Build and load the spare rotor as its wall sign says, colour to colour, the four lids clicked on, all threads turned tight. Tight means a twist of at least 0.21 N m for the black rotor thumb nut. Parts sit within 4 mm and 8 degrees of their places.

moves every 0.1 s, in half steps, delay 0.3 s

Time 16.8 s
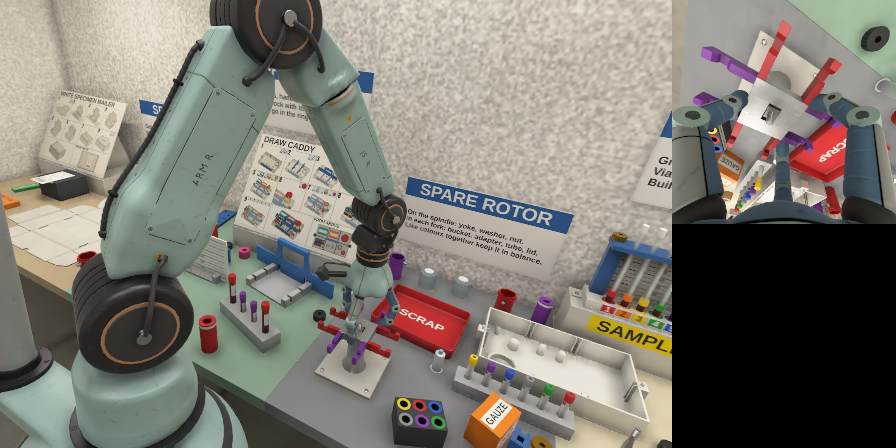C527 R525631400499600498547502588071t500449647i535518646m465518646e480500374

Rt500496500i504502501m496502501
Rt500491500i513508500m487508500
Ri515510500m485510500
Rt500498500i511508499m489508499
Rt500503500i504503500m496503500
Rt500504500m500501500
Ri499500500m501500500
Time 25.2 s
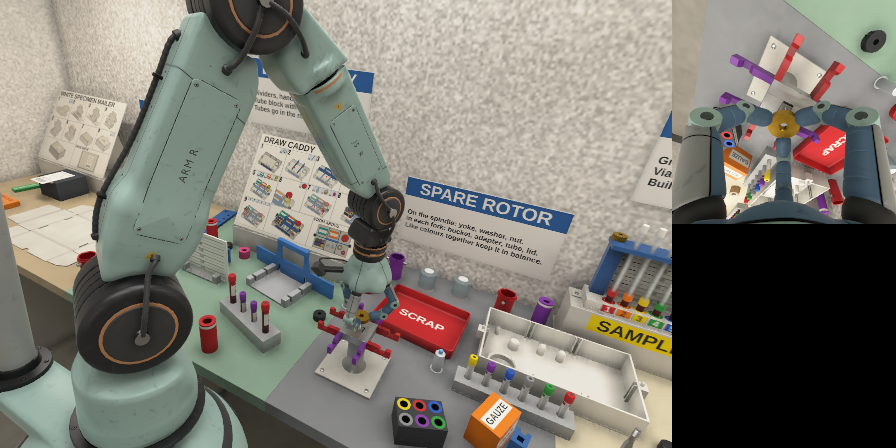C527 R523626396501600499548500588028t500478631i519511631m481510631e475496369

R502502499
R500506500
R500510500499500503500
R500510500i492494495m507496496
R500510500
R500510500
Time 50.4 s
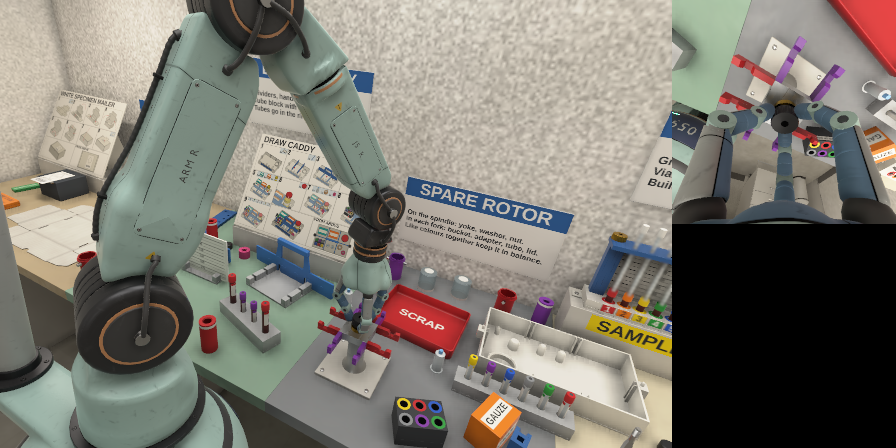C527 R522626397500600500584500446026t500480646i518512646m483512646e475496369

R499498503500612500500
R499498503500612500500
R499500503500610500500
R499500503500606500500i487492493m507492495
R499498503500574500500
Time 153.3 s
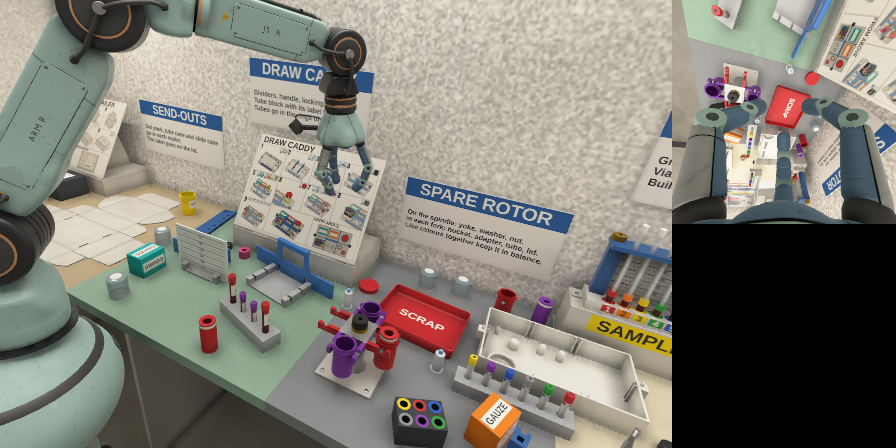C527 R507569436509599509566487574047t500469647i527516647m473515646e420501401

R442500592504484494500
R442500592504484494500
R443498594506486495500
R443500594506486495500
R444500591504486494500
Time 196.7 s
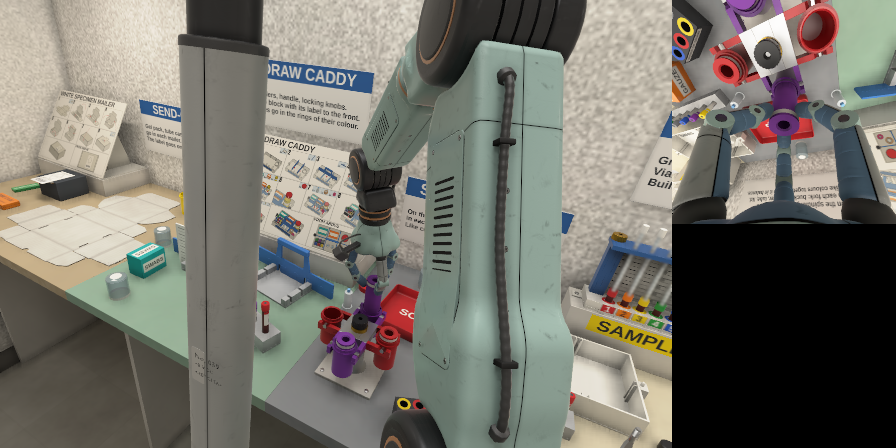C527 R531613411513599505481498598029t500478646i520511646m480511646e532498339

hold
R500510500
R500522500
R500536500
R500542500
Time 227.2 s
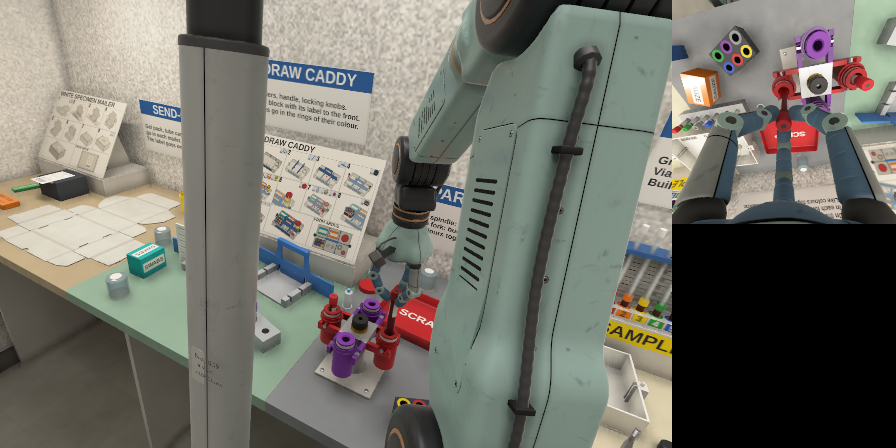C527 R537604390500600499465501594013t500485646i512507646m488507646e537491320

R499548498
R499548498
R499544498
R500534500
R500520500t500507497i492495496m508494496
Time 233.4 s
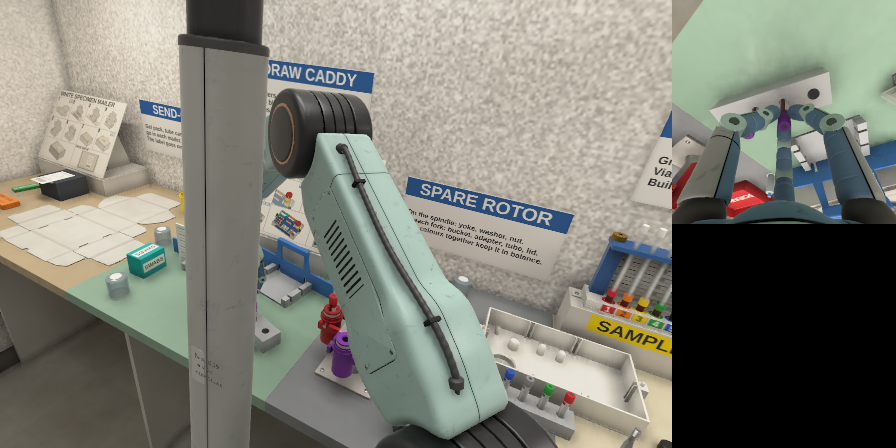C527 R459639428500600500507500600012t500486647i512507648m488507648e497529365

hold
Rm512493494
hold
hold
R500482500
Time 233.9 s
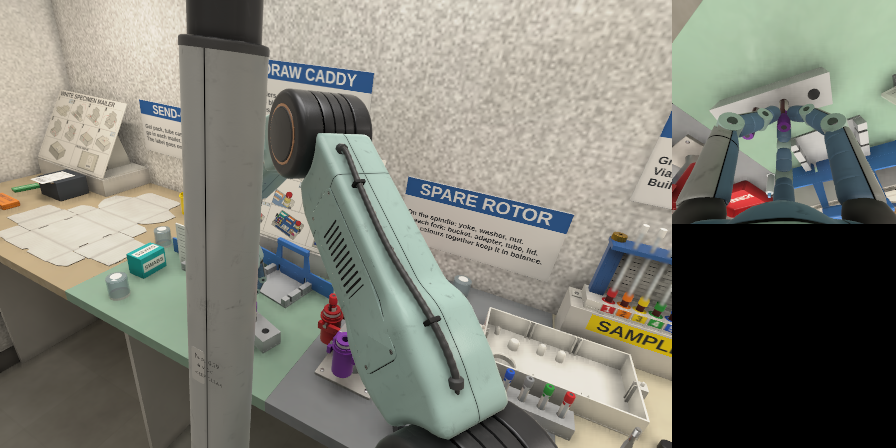C527 R459639427500600500507500600010t500487646i511506646m489506646e497529365

R500464500
R500442500
R500422500
R505406496i489492494
R513398490
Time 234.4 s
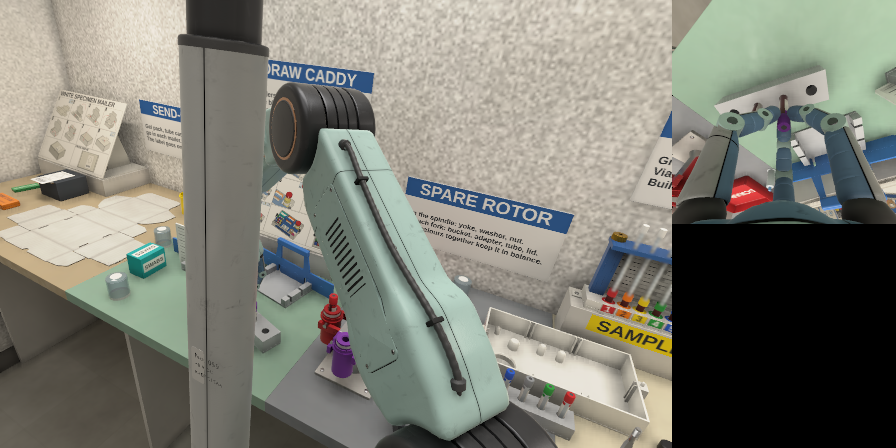C527 R459634427500600500507500600010t500487646i511507646m489506646e497528364

R531404477
R549418464
R567442449
R580466439
R586486434
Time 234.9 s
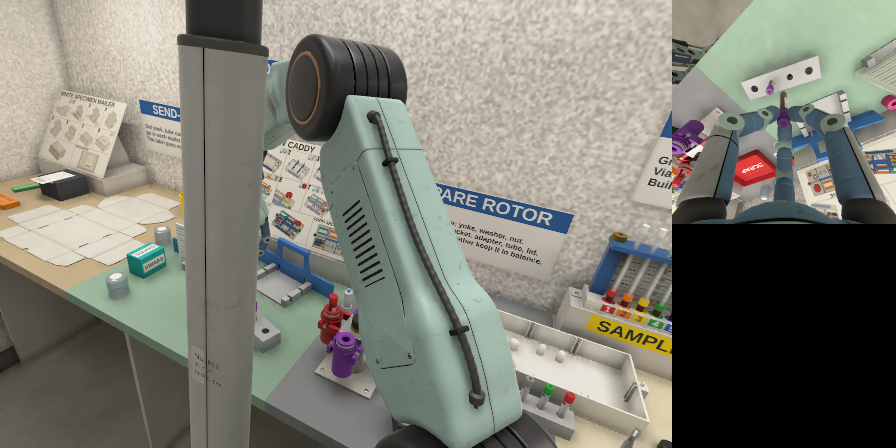C527 R464609424500600500507500600010t500486646i511507646m490507646e503515356

R588496433i490491493m510491493
R588500433
R588500433
R588500433
R589502435
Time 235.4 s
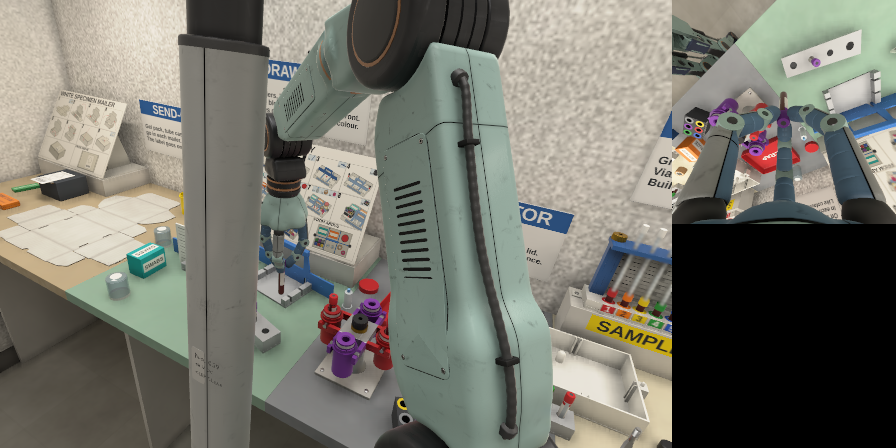C527 R483603409500600501507499600010t500486646i511507646m490507646e518500340

R587506435
R579508441
R559512455
R534514473
R515510491
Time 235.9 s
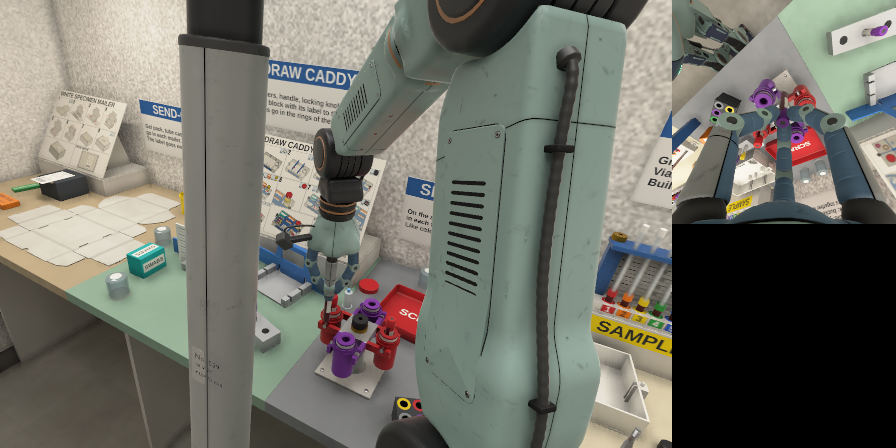C527 R509604389499600501507500600010t500486646i511506646m490506646e530491323

R504504498
hold
hold
Rt500511495i491492494m509491494
hold
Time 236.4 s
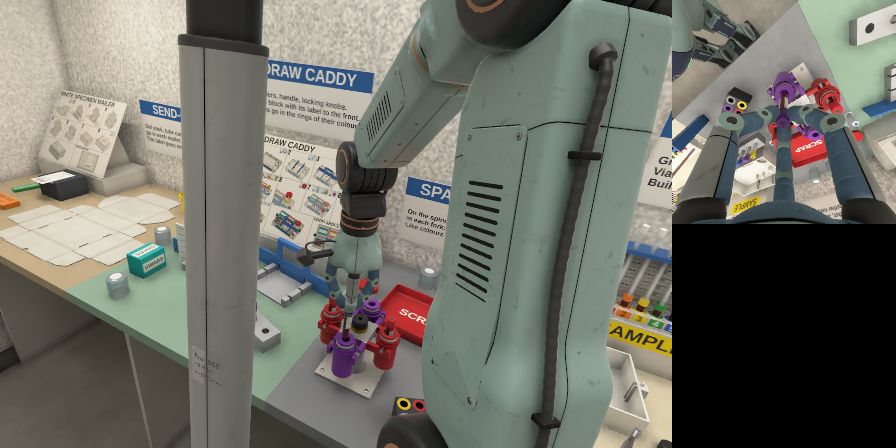C527 R515606383500600500507500600010t500486646i511506646m490506646e533490317

R501502502
R502504504
R503506505497500499500
R503508505
R502510504
R503510501
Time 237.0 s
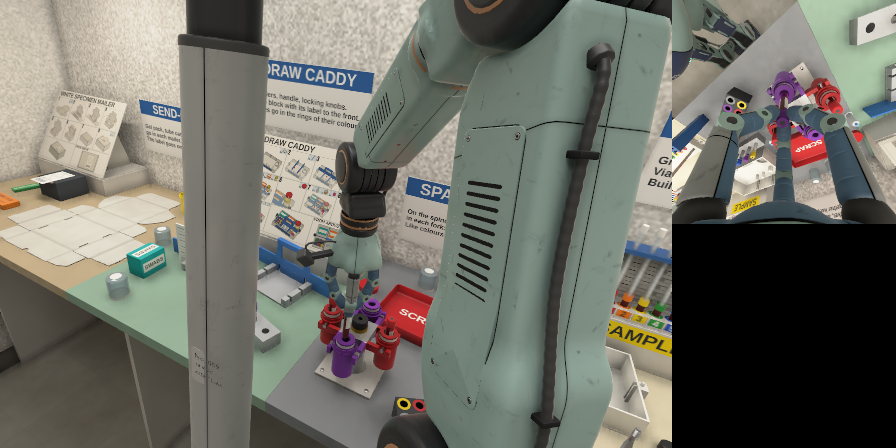C527 R515606384500600500507500600010t500486647i511506646m489506646e533490318

R502510499
R500508500
R500506500
hold
hold
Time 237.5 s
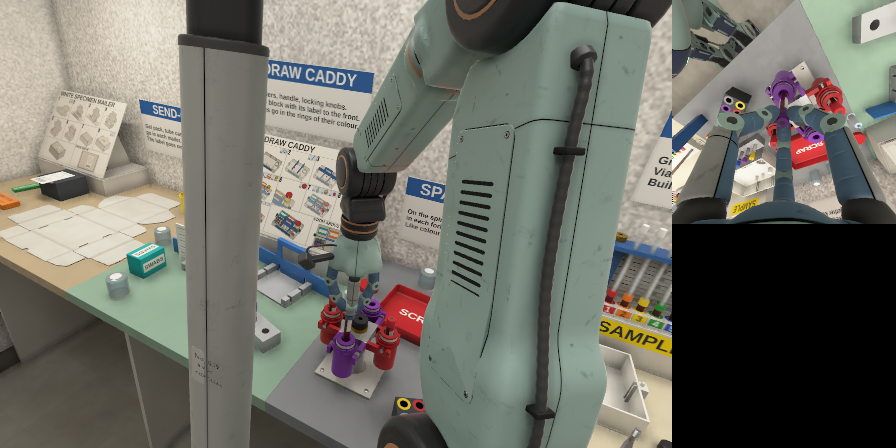C527 R516609385501600499507501600010t500486647i511506646m489506646e532491321

hold
R500514500
R498530501
R498540501498500501500i492491494m508491494
R500542500
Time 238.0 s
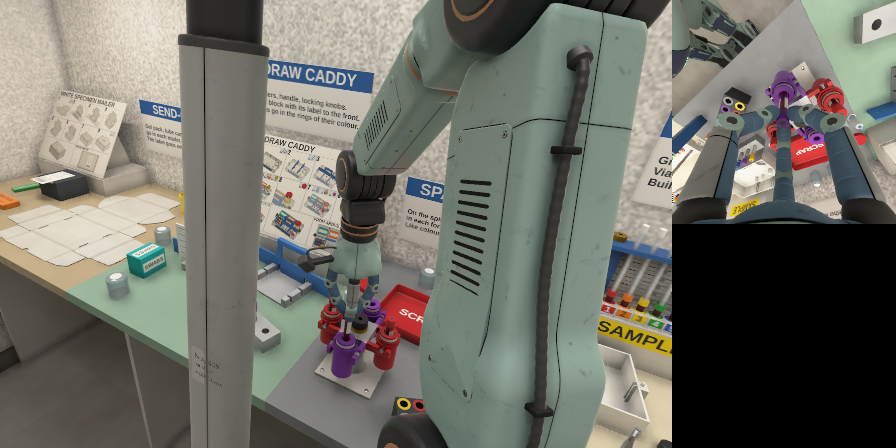C527 R516610385501600499507501600010t500486647i511506646m489506646e532491321

R501534497
R499522498t500509496i494494496m506493496
Rt500503499i498498499m502498499
R500502500t500499500i501501500m499501500
Rt500497500i503502500m497502500
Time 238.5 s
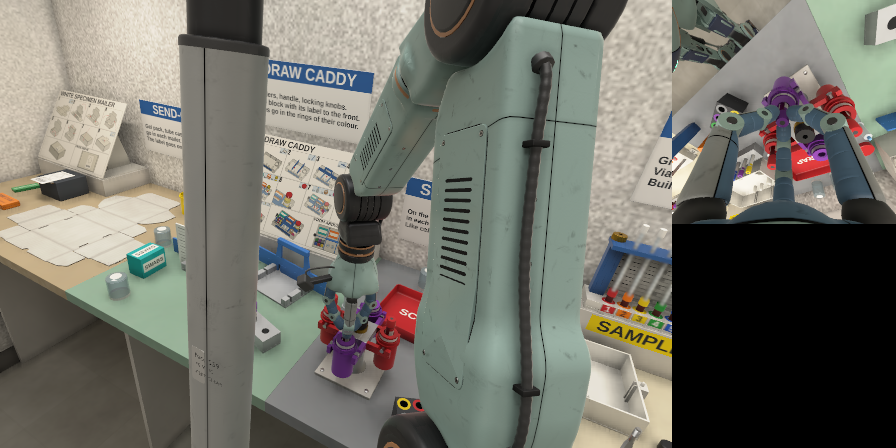C527 R516619384500600498507502600010t500485647i511505646m489506646e531493328

Rt500496500i504502500m496502500
hold
Rm497502500
Ri502501500
Ri501501500
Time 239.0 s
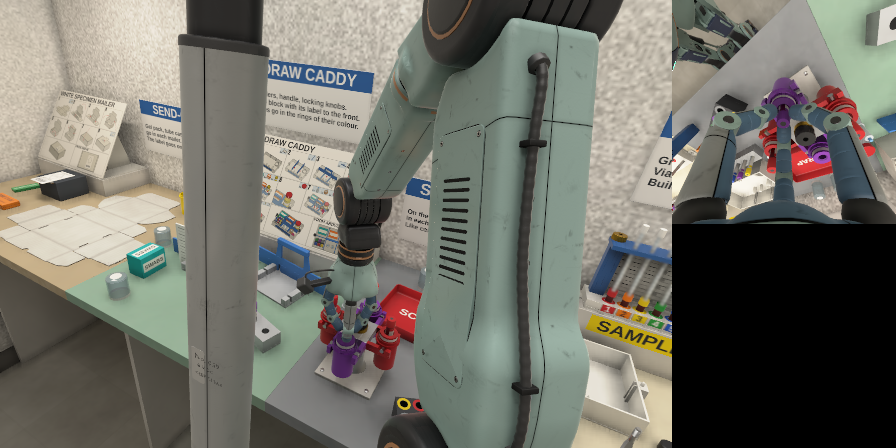C527 R516620384500600498507502600017t500482647i514508646m486508646e530494329

Ri501501500
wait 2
R497484503t500499499i502501500m498501500
R490468507
R466456522
R442456540t500499500
R422468554500502500500
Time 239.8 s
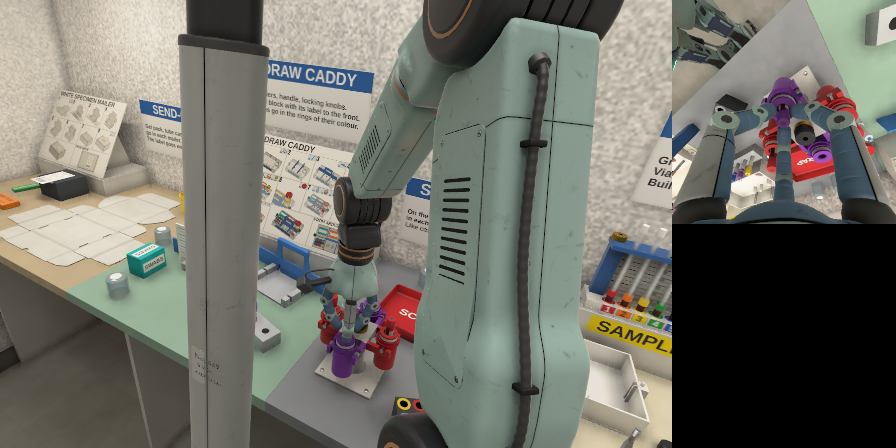C527 R516619385500600498507502600022t500480647i517509646m484509646e531493328

R413484560
R410496564
R410502564503500501500
R412504563503502501500
R413508560
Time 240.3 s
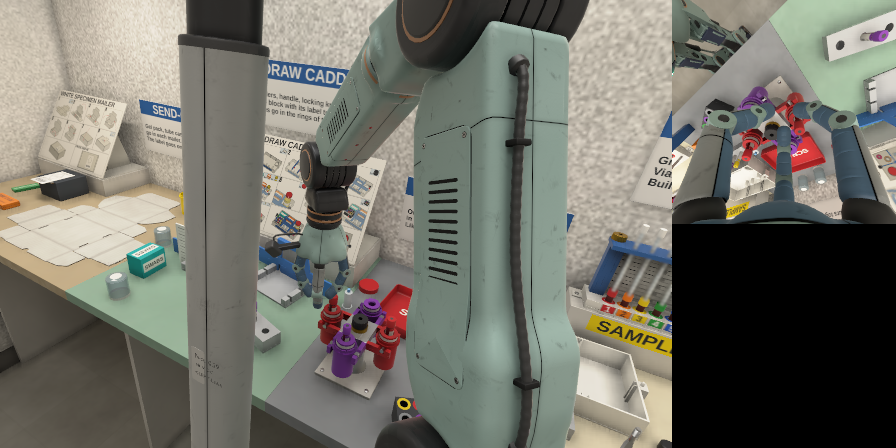C527 R502610394501600498508502600025t500479646i518510646m482510646e525495333

R417524558
R423546553503500501500
R442570540
R462582527
R482570513
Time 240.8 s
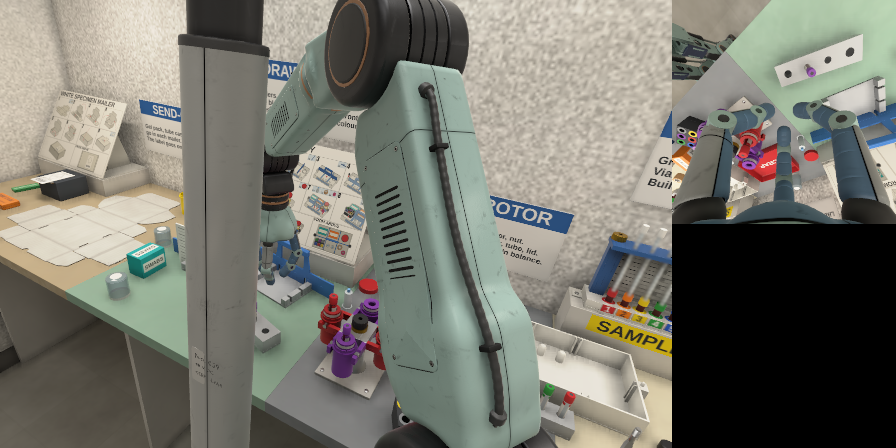C527 R476612413501600498509502600025t500479646i518510646m482510646e512506348

R495548504
R502522499
hold
hold
hold
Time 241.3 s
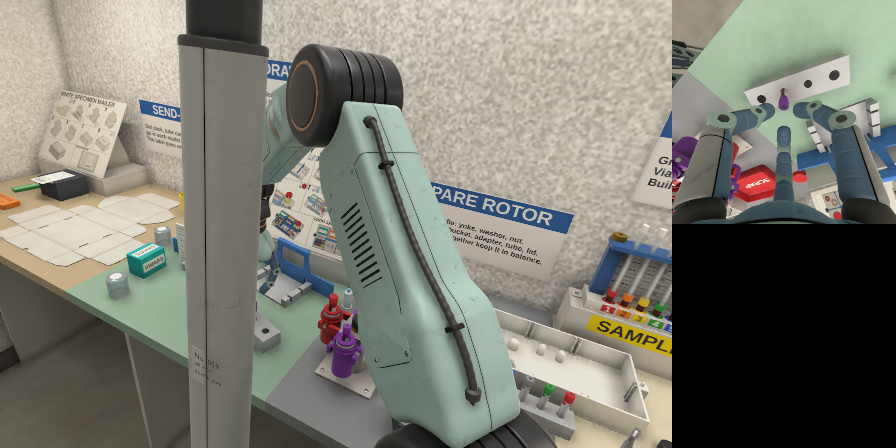C527 R467629420501600499509501600025t500479646i518510646m482510646e503518358

R501512502
R499522503501500502500
R498532501
R500536500
R502532499
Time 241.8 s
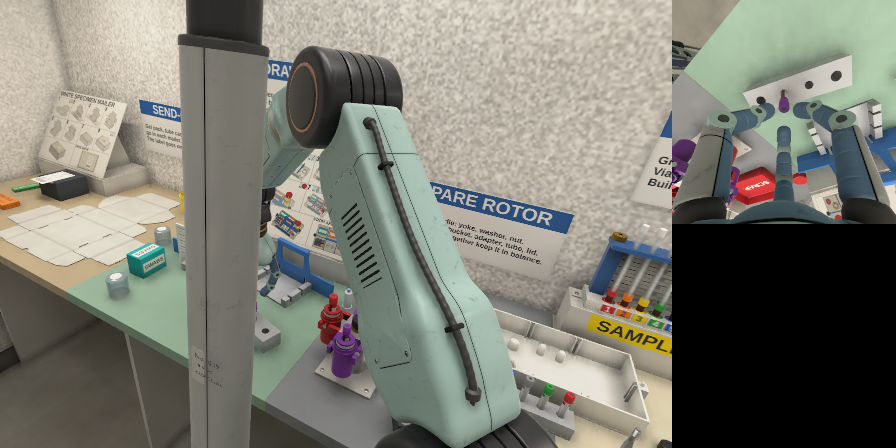C527 R467631420501600500509500600025t500479646i518510646m482510646e503518359

R500522500
R500510500
hold
hold
Rt500504500i496498500m504498500
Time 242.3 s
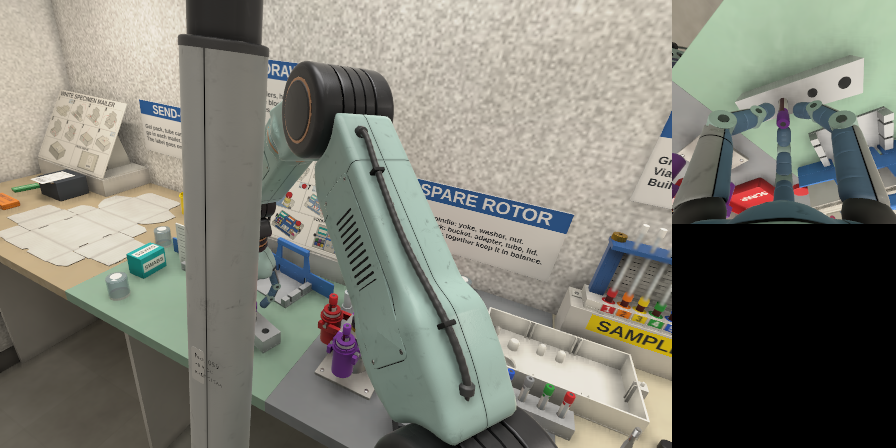C527 R467639420500600500509500600025t500479646i518510646m482510646e501522362

hold
Rt500504500i496498500
Rt500504500i496498500m504498500
Rt500504500i496498500m504498500
Rt500504500i496498500m504498500
Rt500500501i499500500m502499500
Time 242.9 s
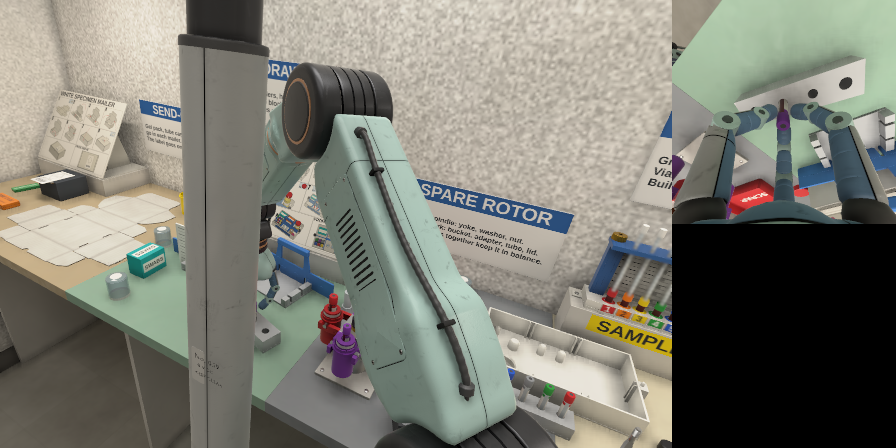C527 R467639420500600500509500600018t500483646i515508646m485509646e501522362

Rt500503498i495497497m504497497
Rt500507496i491495494m509495494
Rt500510495i487493493m512493493
Ri489494494
Rt500508496
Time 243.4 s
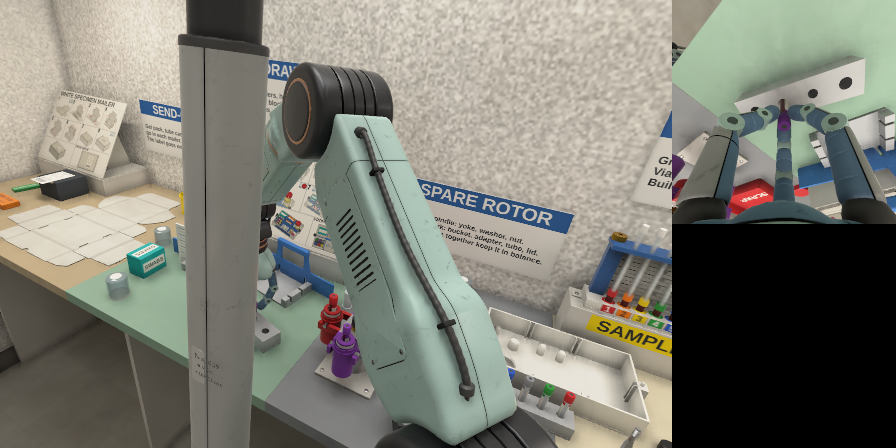C527 R467639420500600500509500600012t500486646i512507646m488507646e501522362

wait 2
R500486500
R500468500
R500446500
R500430500
R504414498
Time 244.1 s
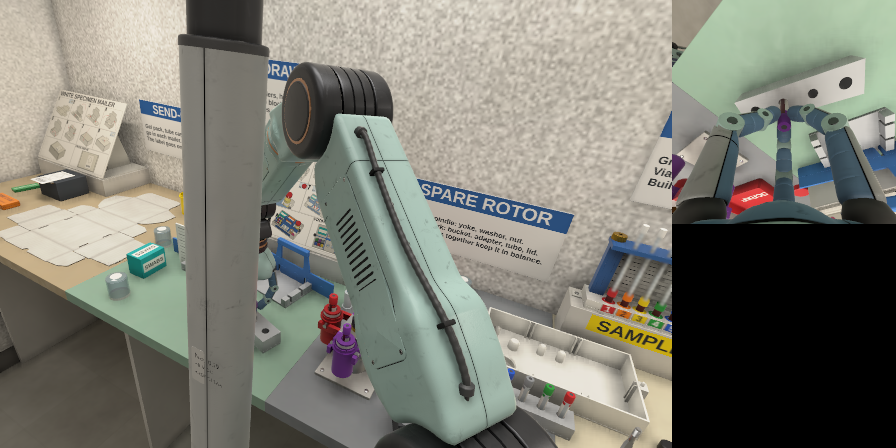C527 R467639420500600500509500600010t500487646i511506646m489507646e502522361

R511404499
R528404498
R548414495
R571436491
R587458488
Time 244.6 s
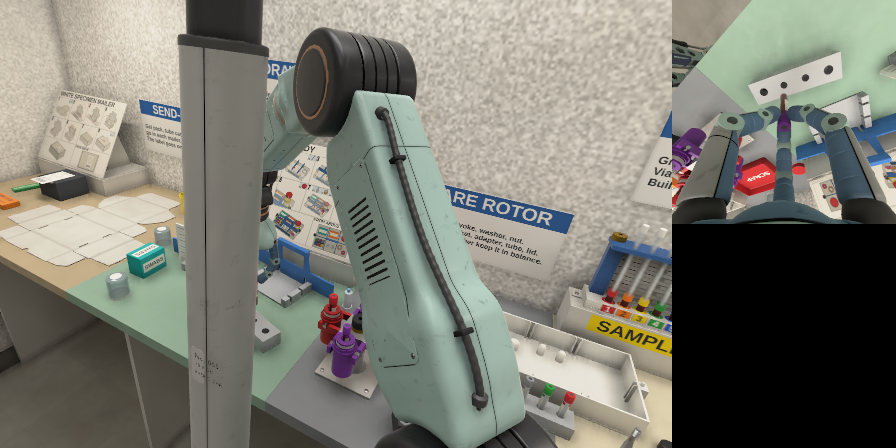C527 R468618420500600500509500600010t500487646i511506646m489507646e506513354

R600480487
R602492488
R602498488
R601500489
R602502486
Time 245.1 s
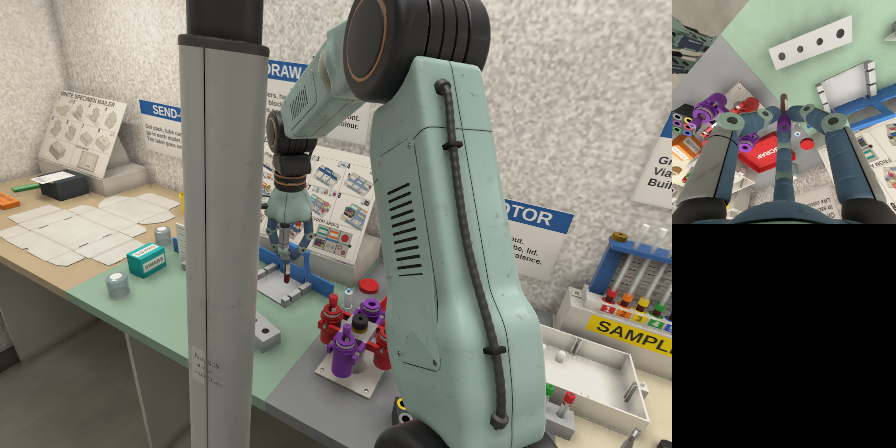C527 R488603417499600500509500600010t500487646i511506646m489507646e518502345

R602502486
R600504487
R592508488
R565514492
R538516496t500508496i490493494m511494494
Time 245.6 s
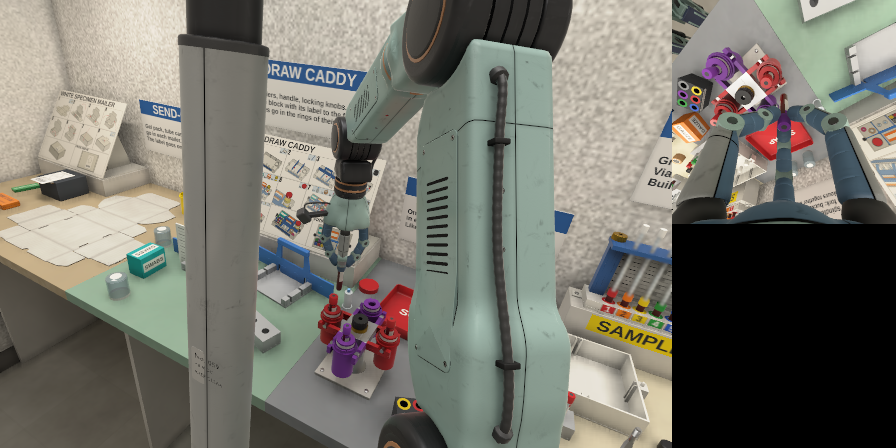C527 R515603413499600500509500600010t500487646i511506646m489507646e530498339

R517510499
hold
hold
hold
R498502501
